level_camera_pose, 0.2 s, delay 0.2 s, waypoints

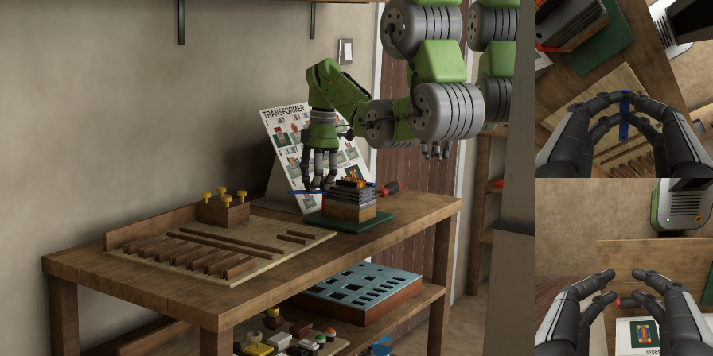R 488 401 2097, 0 100 0, -59 0 -81, 22, tips 18 -19 147, 18 19 147, -18 19 147, -18 -19 146. L 126 410 1722, -4 100 -3, 36 -1 -93, 1, tips 19 8 145, 18 -8 145, -18 -9 145, -18 11 146. Base. Camera 536, 0 22 97, 100 -2 0
R622600774500600500441500419022t500500500i500500500m500500500r500500500 L531603681496600497536499407001t500500500i500500500m500500500r500500500 B500500500

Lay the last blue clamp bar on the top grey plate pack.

R622600774500600500441500419023t500499500r500499500 L542600686499600498504498400000t500483490i500526484m500526484r500471483
